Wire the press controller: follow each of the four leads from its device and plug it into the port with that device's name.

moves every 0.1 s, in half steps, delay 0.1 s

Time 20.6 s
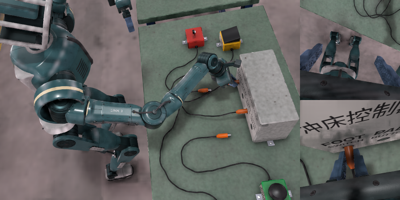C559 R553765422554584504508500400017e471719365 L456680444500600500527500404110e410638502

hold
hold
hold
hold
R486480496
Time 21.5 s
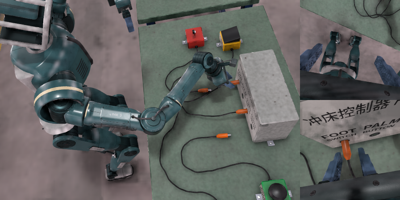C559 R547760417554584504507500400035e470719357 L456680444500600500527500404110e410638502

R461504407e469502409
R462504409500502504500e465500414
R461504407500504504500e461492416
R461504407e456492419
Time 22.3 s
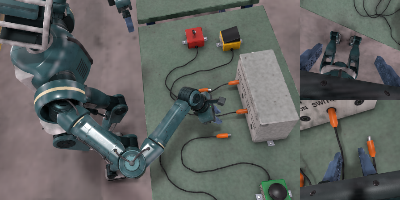C559 R531760377551586502503500400035e453716320 L456680444500600500527500404110e410638502

R479502452
R488502475
hold
hold
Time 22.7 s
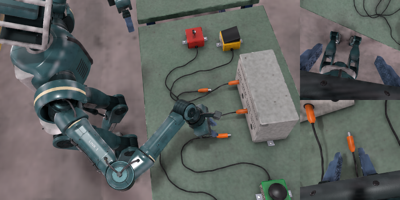C559 R526760366550586501502500400035e446714312 L456680444500600500527500404110e410638502

hold
R515522498
R529544498
R532554500
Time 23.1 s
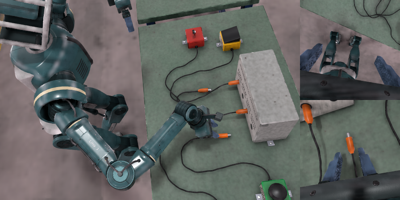C559 R529765366550587501502500400035e448716313 L456680444500600500527500404110e410638502

R532550500500498500500
R525542500
R521534500
R511520499
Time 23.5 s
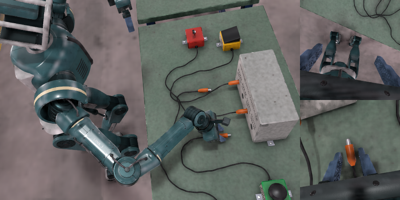C559 R534774366550587501503500400035e450719317 L456680444500600500527500404110e410638502

hold
R500500500
R500500500500500500466
hold
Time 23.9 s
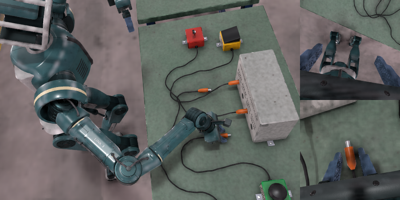C559 R535775366550587501503500400033e450720318 L456680444500600500527500404110e410638502

hold
hold
hold
hold
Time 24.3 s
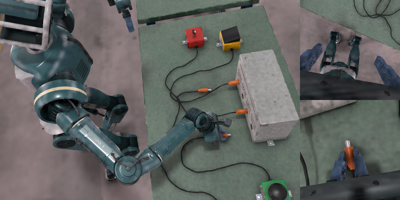C559 R535775366550587501503500400016e450720318 L456680444500600500527500404110e410638502

hold
hold
R506472506
R511442515
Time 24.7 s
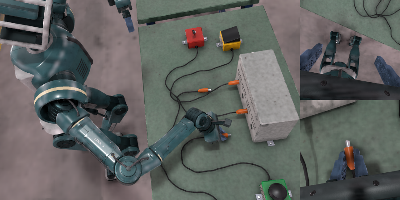C559 R535775366550587501502500400016e450720318 L456680444500600500527500404110e410638502

R516434544
R520444571500496500500
R521466594498494501500
R520484604500494500500
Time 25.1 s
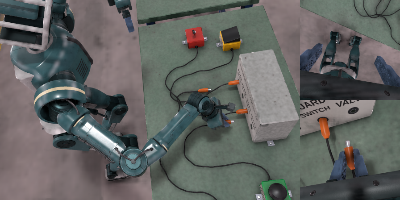C559 R539762378550587502505500400016e456717323 L456680444500600500527500404110e410638502

R523498604500496500500
R527506595500496500500
R527516575
R523518549501498497500
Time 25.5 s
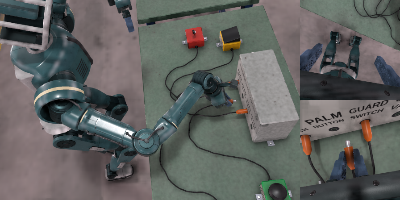C559 R544762399549587504508500400017e466719340 L456680444500600500527500404110e410638502

R515514522
hold
hold
hold
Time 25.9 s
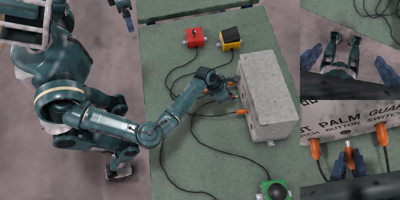C559 R547765404550587504508500400017e468720347 L456680443500600500527500404110e410638502

R510502501499500503500
R519504501
R522502501
R519500501
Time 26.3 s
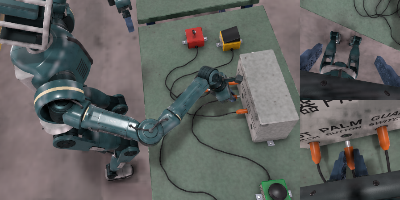C559 R549765404548587504508500400017e469719349 L456680444500600500527500404110e410638502

R517498502
R516498500500500500500
R516500500
R519500501
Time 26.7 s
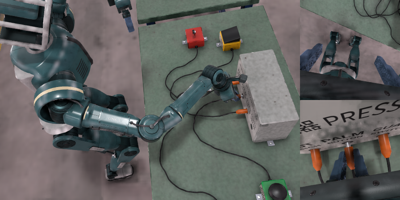C559 R553765404548588504509500400017e470719352 L456680444500600500527500404110e410638502

R519500501
R521500500
hold
R513500499
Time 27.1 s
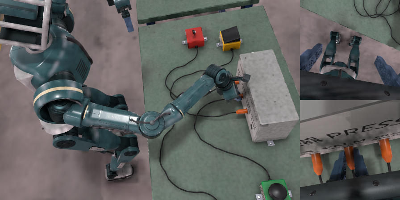C559 R555765404547588504509500400017e470718355 L455680443500600500527500404110e410638502

hold
hold
R504500500
R499500498
R497500499
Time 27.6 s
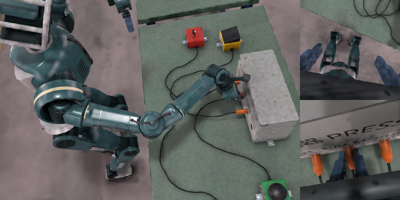C559 R555765404548588504509500400017e470718355 L456680444500600500527500404110e410638502

hold
hold
R497500499500500500518
hold
hold
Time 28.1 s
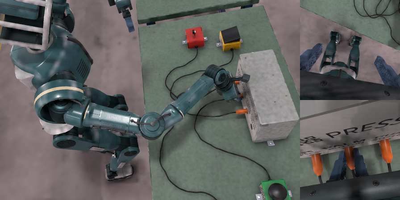C559 R555765404548587504509500400017e470718354 L456680444500600500527500404110e410638502

hold
hold
hold
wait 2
R483478503
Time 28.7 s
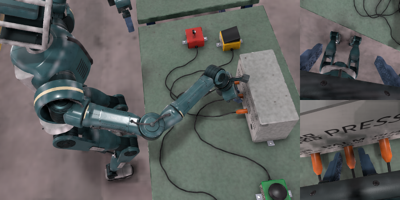C559 R554765404548588504509500400035e470718354 L456680444500600500527500404110e410638502

R460458507
R433466520500502500500
R411488534500506500500
R402502542500506500500
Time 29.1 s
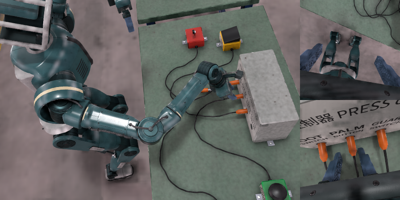C559 R546759406549587504508500400035e469717349 L456680443500600500527500404110e410638502

R399506544500506500500
R400506543499506498500
R406506542499506498500
R423506535500504500500e498520513
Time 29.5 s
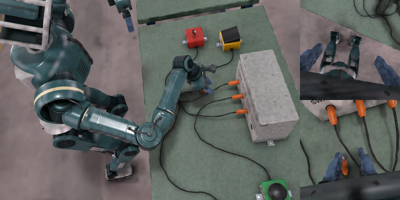C559 R524760415550587502503500400035e467720346 L456680444500600500527500404110e410638502

R445504525
R471502514501502502500
hold
hold
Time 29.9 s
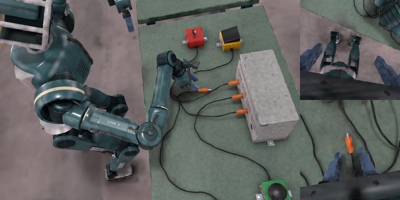C559 R512760421550587501501500400035e467723348 L456680444500600500527500404110e410638502

R500500500500500500500
R502504499
R513522499
R528542500500498500500
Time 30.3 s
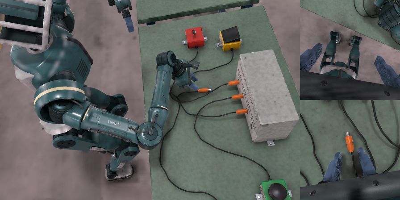C559 R513762421550587500501500400035e467723348 L456680444500600500527500404110e410638502

R533552502
R532552500499498498500
R525544500
R519534501500498500500
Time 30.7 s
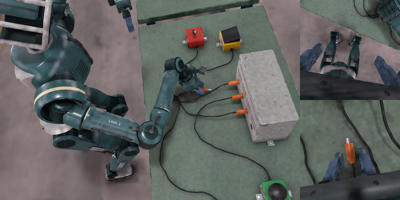C559 R520773421550587501502500400035e466726350 L456680444500600500527500404110e410638502

R512520500
hold
hold
R502502499500500500466
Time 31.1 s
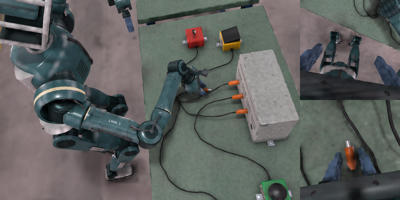C559 R521775421550587501503500400035e466727350 L456680443500600500527500404110e410638502

hold
hold
hold
hold
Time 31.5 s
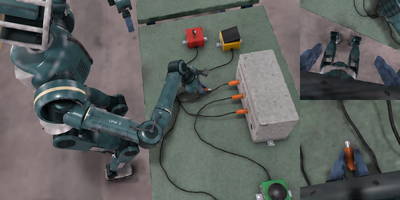C559 R521775421550587502503500400017e466727350 L456680444500600500527500404110e410638502

hold
hold
hold
R499472498
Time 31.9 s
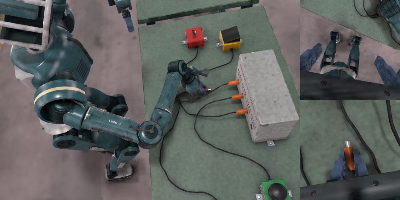C559 R521775421550587502503500400016e466727350 L456680444500600500527500404110e410638502

R502442496
R514430476
R523440452
R536464426500498500500
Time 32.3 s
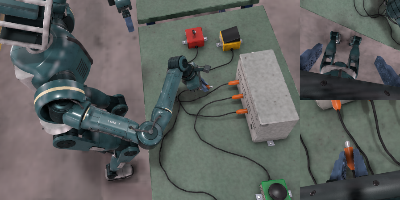C559 R524763415550586501503500400017e467721346 L456680444500600500527500404110e410638502

R542490409500496500500
R547498402500496500500
R547500402501496502500
R546500400500496500500
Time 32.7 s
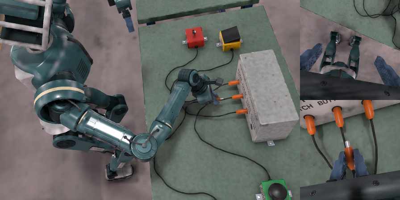C559 R534761395550587503506500400017e462718333 L456680444500600500527500404110e410638502

R547502402500496500500
R549508405
R549514412500498500500
R542520432
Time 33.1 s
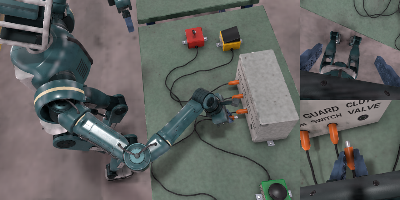C559 R544762377549587504508500400017e459716327 L456680443500600500527500404110e410638502

R532520454
R516512479
hold
R500500500
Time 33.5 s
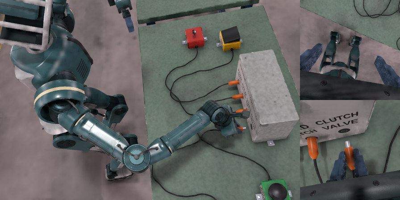C559 R549766368550587505509500400017e458717326 L456680444500600500527500404110e410638502

hold
R503500501
R511498503498502501500
R519496505499504503500
R521496504
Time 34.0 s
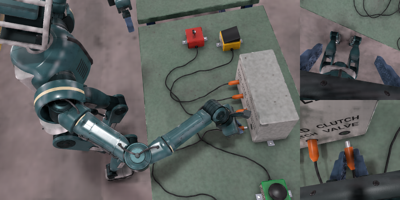C559 R552766369549587504507500400017e460716329 L456680444500600500527500404110e410638502

R520498502
R517498502
R516498500
R517500502
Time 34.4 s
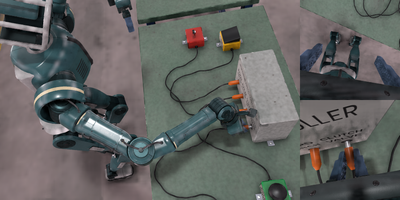C559 R555765369548587504507500400017e462716332 L456680444500600500527500404110e410638502

R519500501
R522500501
R522500501
hold
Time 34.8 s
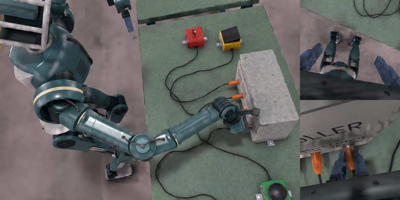C559 R557765370547588503507500400017e464716335 L455680443500600500527500404110e410638502

R516500500
hold
hold
R504500500
R497500499
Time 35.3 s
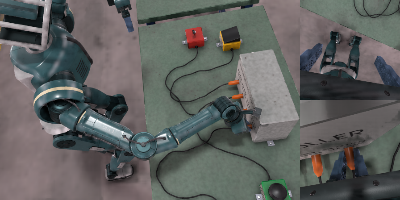C559 R558765370547588503507500400017e464716336 L455680444500600500527500404110e410638502

hold
hold
hold
hold
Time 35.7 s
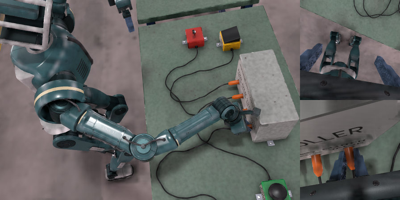C559 R558765370549587504507500400017e464716335 L456680444500600500527500404110e410638502

R497500499500500500518
hold
hold
hold
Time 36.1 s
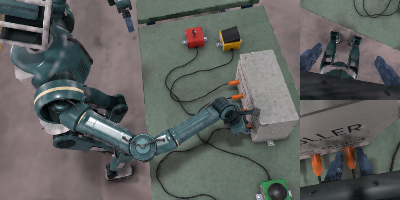C559 R558765370549587503507500400034e464716334 L456680444500600500527500404110e410638502

R494488501
R482466501
R467446498500500500540
R452434497500500500540
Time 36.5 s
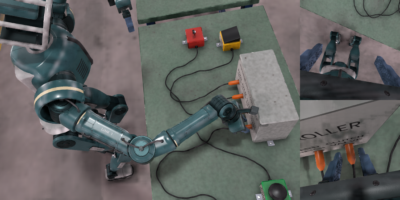C559 R555760370549587503507500400035e463715332 L456680444500600500527500404110e410638502

R441430497501500502537
R436432497
R442444496
R457460497
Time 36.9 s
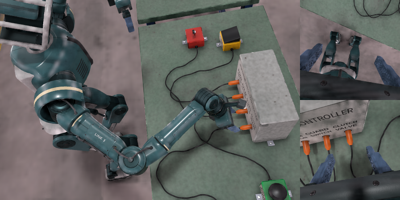C559 R542745369549587503507500400071e457710322 L456680444500600500527500404110e410638502

R474474499
R488490500
hold
hold
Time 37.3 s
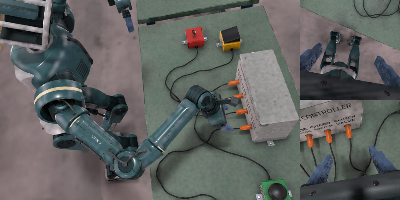C559 R537741368549587503507500400077e454707318 L456680444500600500527500404110e410638502

hold
hold
hold
hold
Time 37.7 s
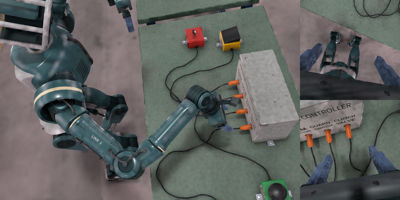C559 R537741368548587503507500400077e454707318 L456680444500600500527500404110e410638502

hold
hold
hold
hold
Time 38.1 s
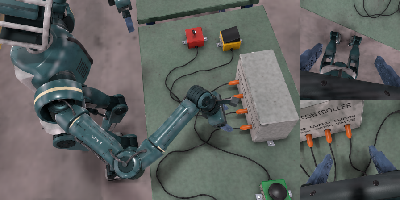C559 R537741368548588503507500400077e454707318 L456680444500600500527500404110e410638502

done
